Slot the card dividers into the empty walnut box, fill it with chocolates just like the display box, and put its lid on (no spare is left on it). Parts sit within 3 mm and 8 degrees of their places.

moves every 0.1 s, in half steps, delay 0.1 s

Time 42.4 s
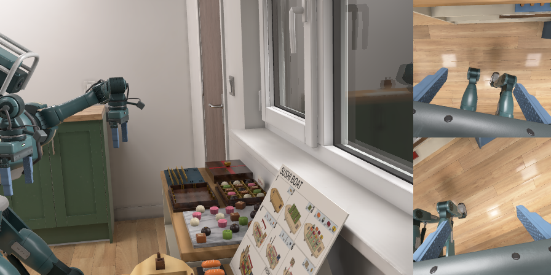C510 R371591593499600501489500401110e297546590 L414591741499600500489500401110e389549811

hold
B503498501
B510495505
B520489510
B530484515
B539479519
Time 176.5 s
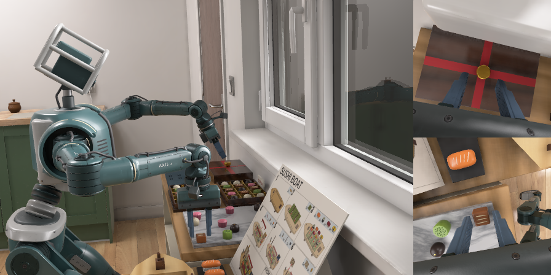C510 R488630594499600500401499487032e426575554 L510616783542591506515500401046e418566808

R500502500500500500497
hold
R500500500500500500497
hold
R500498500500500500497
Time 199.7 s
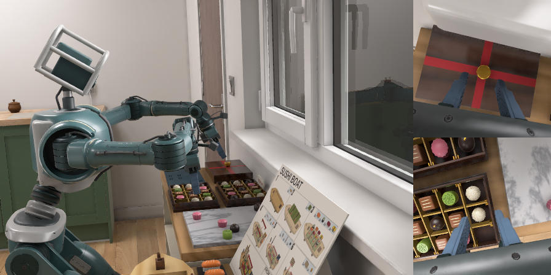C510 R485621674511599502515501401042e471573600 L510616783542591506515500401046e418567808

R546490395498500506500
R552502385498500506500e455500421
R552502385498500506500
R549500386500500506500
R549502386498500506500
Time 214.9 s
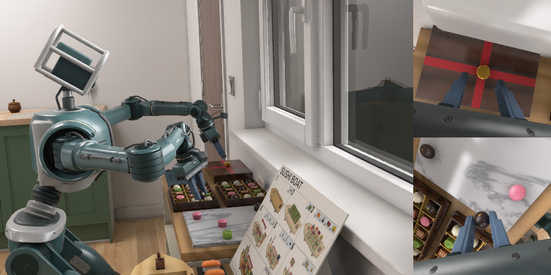C510 R489622656530595509445525421024e458574577 L510616783542591506515500401046e418567808

R522496488471476466500e509490510
R521496487472476464500
R520498489470474464500
R518500492469474465500
R516502492471476466500
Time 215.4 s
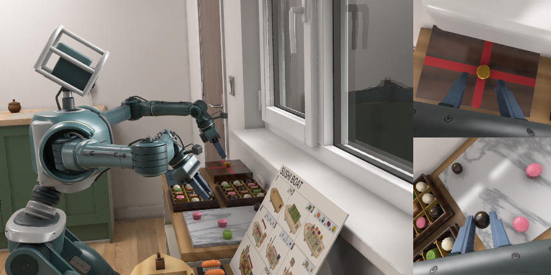C510 R495621652561579493476511404024e461572581 L510616783542591506515500401046e418567808

R517514490476480470500
R517528490481484477500
R513540495488490486500
R505544498e503516503
R500536500
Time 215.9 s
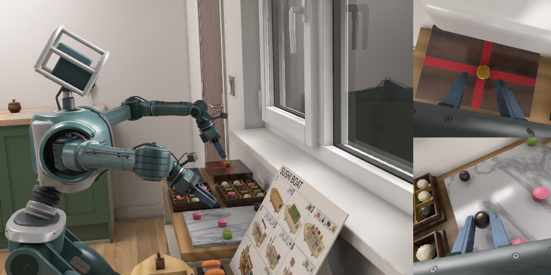C510 R499628650575565491489499401024e462575582 L510616783542591506515500401046e418567808

R498522499
R498512499
R500504500500500500511
hold
hold
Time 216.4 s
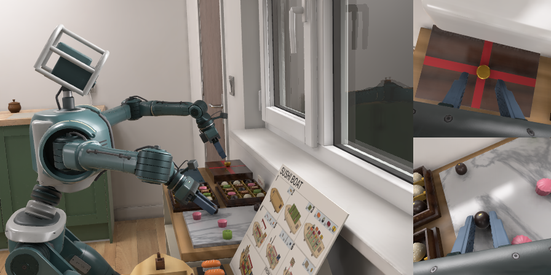C510 R499632650575565491489500401028e462577583 L510616783542591506515500401046e418567808

hold
R500496500500500500507
R502484501
R503474499500500504500
R501480498502500520500
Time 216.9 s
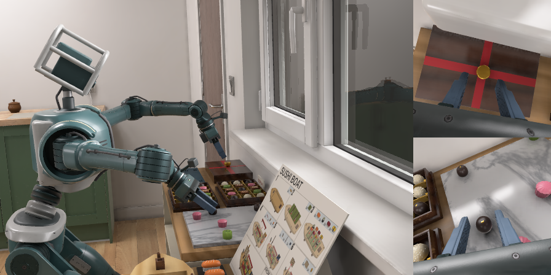C510 R499630650575566491489499401042e462577583 L510616783542591506515500401046e418567808

R501488498504502538500
R500492500505502550500
R499496502505500556500e496476494
R498496499506500559500
R497494501508500560500
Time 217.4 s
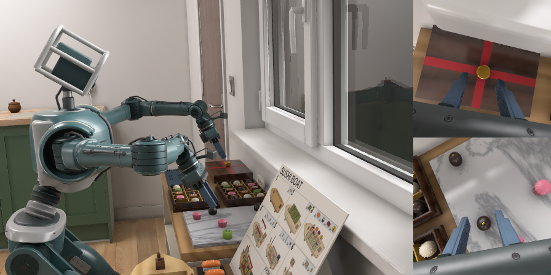C510 R499627650543590494488499401042e461571580 L510616783542591506515500401046e418567808

R496494500507500555500
R496494500505500550500
R495494502504500536500
R497496501503500523500
hold
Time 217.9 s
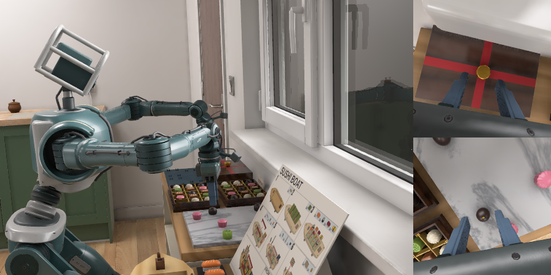C510 R498625651501600500489501401042e463570584 L510616783542591506515500401046e418567808

hold
hold
R496516500500500500497
R493530501500500500496e500504500
R494532500
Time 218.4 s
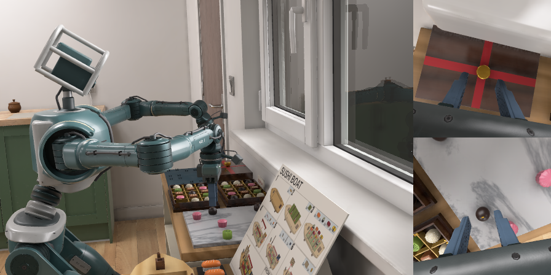C510 R498627651499600501489501401038e463571584 L510616783542591506515500401046e418567808

R496522500500500500497
R496514498
R498508499
hold
hold
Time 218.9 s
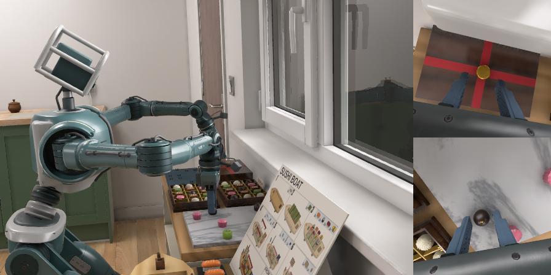C510 R497632650499600501489500401035e463572584 L510616783542591506515500401046e418567808

R502500501500500500497
R502500501500500500496
R500500500
R500500500500500500497
hold
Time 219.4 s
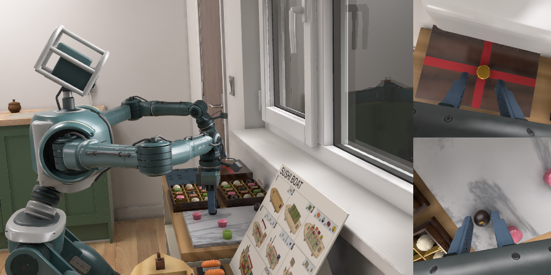C510 R497632650499600501489500401028e463572584 L510616783542591506515500401046e418567808

R500500500500500500497
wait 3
R500500500500500500497
R500500500500500500496
R500500500500500500508
hold
hold
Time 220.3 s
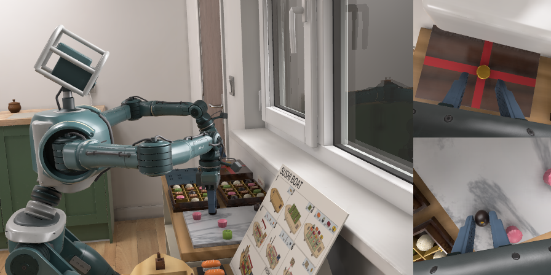C510 R497632650499600501489500401023e463572584 L510616783542591506515500401046e418567808

R500500500500500500508
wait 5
R500482500500498500500
R497462503498494499500
R478442521498488499500
R456436542500480500500
R434456566500478500500
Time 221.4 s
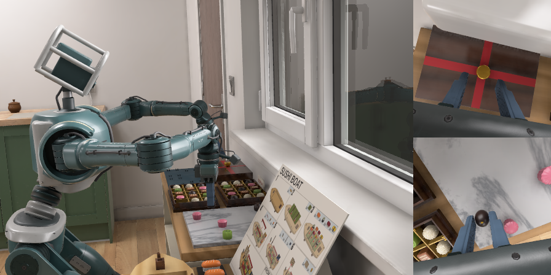C510 R494622654499600500495500400023e464568586 L510616783542591506515500401046e418567808

R415486584499478502500e526484552
R412504587499478502500e529488562
R420512577502482501500
R447522549502488501500
R476530520
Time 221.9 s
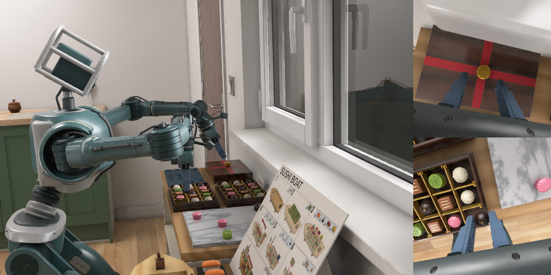C510 R473620674499600500514500401023e471566600 L510616783542591506515500401046e418567808

R493522506
hold
hold
hold
R503512499
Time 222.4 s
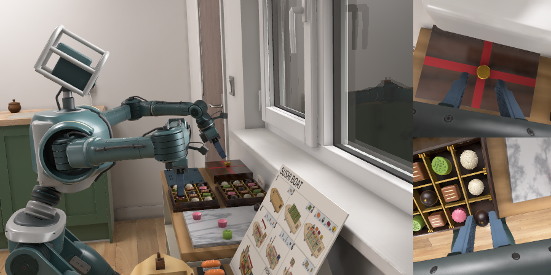C510 R471624675499600500515500401023e471567601 L510616783542591506515500401046e418567808

R502524501
R500524500
R500518500
R500512500
R500508500500502500510
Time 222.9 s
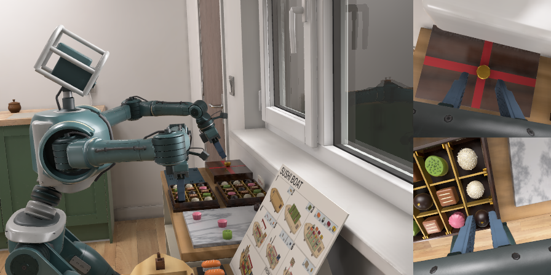C510 R471629675498600500515500401023e471570601 L510616783542591506515500401046e418567808

R500504500500500500508
R500500500500500500500
hold
R502498501
R500486500
R499468497
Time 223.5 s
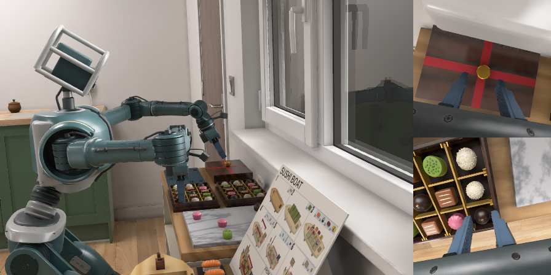C510 R472629675498600500514500401031e471570601 L510616783542591506515500401046e418567808

R500442485
R503426467
R505438437e471468440
R506458414500498500500
R507472399
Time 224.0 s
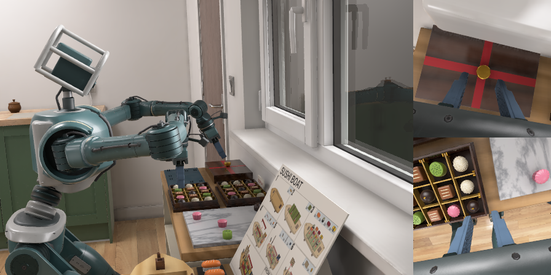C510 R472615668499600500515500401031e468564593 L510616783542591506515499401046e418567808

R505478398
R507478401
R506480407
R503486430
R503490456
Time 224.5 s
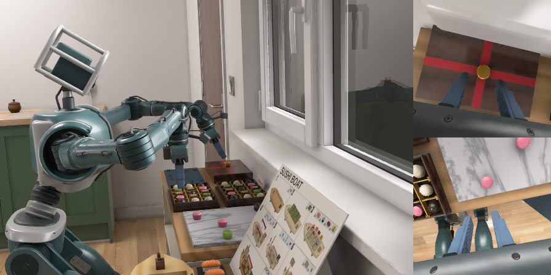C510 R474608642499600501516501401031e452565571 L510616783542591506515500401046e418567808

R502496479
hold
R500500500
hold
L500502500500500500492
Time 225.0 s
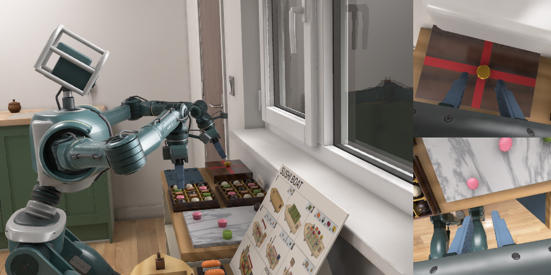C510 R474607636499600500516501401031e448566567 L510616783542591506515500401046e418567808

L506512500
L513522501
L518532499
L520536500
L514532502
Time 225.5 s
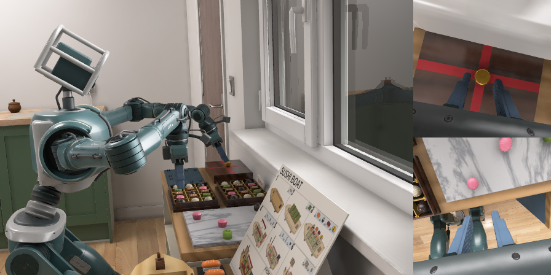C510 R474607636499600500516501401031e448566567 L513621783541591506515500401038e420568807

L510522502
L506512500
hold
L500500500
L498500499500500500462
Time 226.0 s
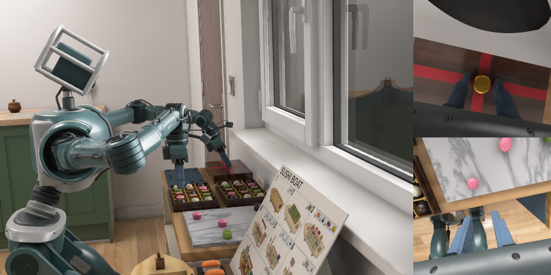C510 R474607636499600500516501401031e448566567 L515625783541591506515500401038e422570806

hold
hold
hold
L500498500
L500490500
L498476499
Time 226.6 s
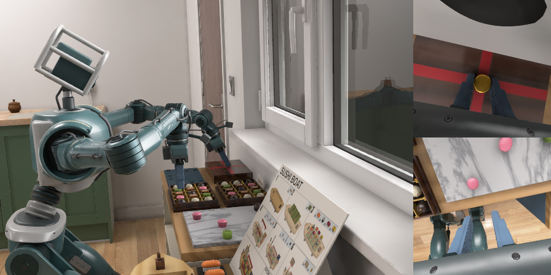C510 R474607636499600500516501401031e448566567 L515625783541591506515500401027e422570806

L486454496
L472440490
L461440464
L457448437e488476504
L460468414e505474493
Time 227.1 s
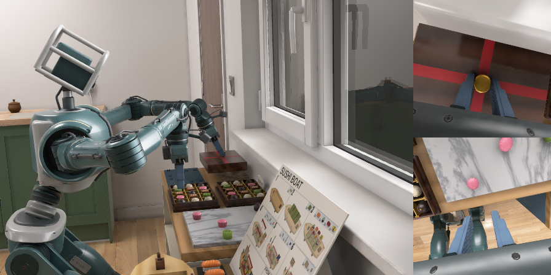C510 R474607636499600500516501401031e448566567 L507611776542591506515500401027e418566808

L463486400
L466496395
L466498395
L466498395
L467498397e545482465
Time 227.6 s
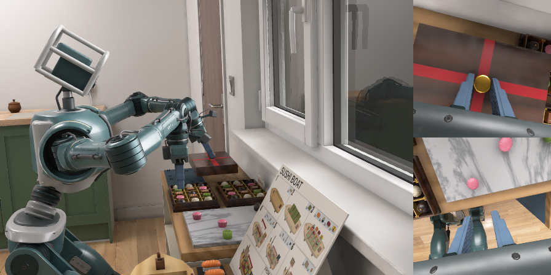C510 R474607636499600500516500401031e448566567 L498610751541591507515500401027e424562804

L467498397e547478459
L466498395e552482452
L466496395e553480444
L465498397e554482438
L465496397498502499500e551480428
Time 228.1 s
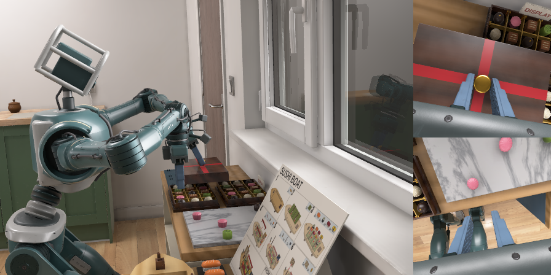C510 R474607636499600500516500401031e448566567 L488609721541591507515501401027e441556788

L466498399
L471508412
L478518432
L488524462
R500500500 L495524487
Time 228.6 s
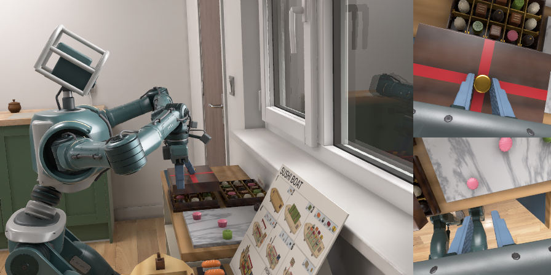C510 R474607636499600500516500401031e448566567 L481613700542591507515501401027e451555771

hold
L500504500
hold
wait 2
L500502500
L502508501
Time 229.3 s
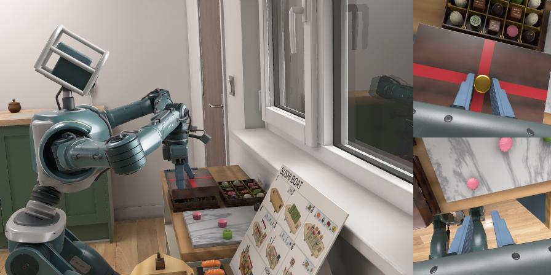C510 R474607636499600500516501401031e448566567 L481615700542591506515500401027e451557771

L501512503499500502500
L499510502
L500510500
L498510499
L498510499
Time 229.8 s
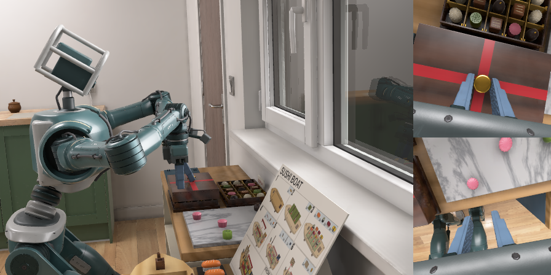C510 R474607636499600500516501401031e448566567 L481618700541591506515500401027e451558771

L500510500
L500512500
L500510500
L498510499
L500510500
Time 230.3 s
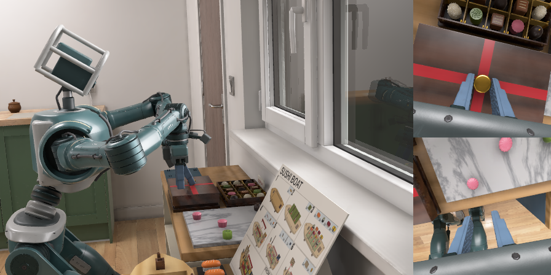C510 R474607636499600500516501401031e448566567 L481621700541591506515500401027e452560771

L500510500e501500498
L500508500e500496494
L500504500
hold
hold
L500502500500500500515
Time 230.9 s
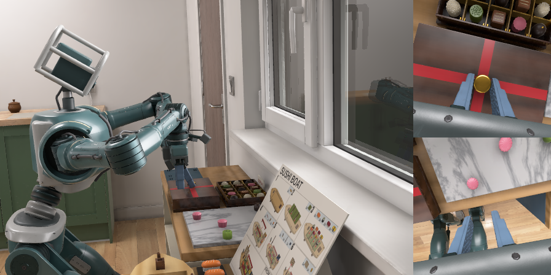C510 R474607636499600500516501401031e448566567 L481623700541591507515501401027e452560770

hold
hold
hold
L498496499
L494484500
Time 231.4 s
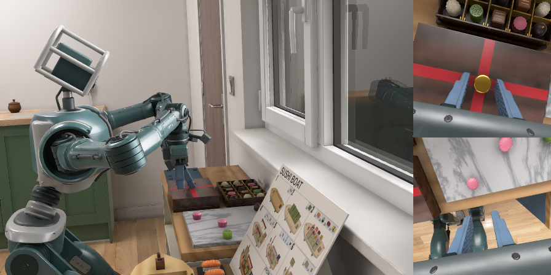C510 R474607636499600500516501401031e448566567 L481623700541591507515501401042e452560770

L486466498
L477444499
L475430509498500504500
L478426528497500512500
L486432544498498521500
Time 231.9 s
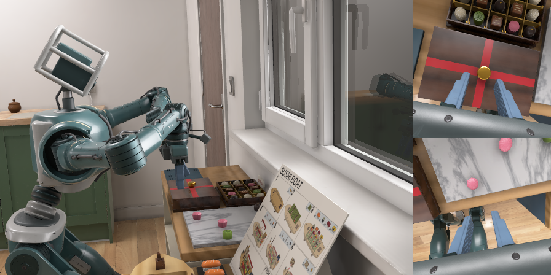C510 R474607636499600500516501401031e448566567 L475608703538593505514500401042e448553775

L494442556496498524500
L499456554497500523500
L500470541498500516500
L502484522498500510500
L501494509500500504500
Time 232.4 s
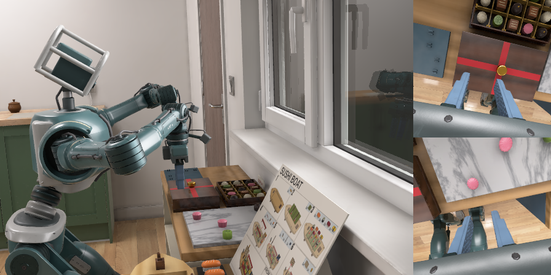C510 R474607636499600500516501401031e448566567 L474597714522598503515500401042e442552784

hold
hold
hold
hold
hold
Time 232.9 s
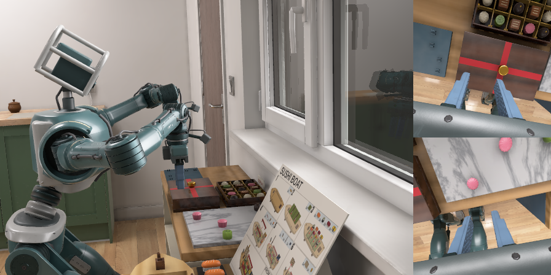C510 R474607636499600500516501401031e448566567 L474597714521598503515500401042e442552784

hold
hold
hold
hold
hold
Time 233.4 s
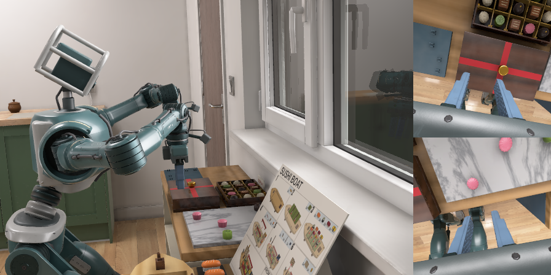C510 R474607636499600500516501401031e448566567 L474597714521598503515500401042e442552784

done
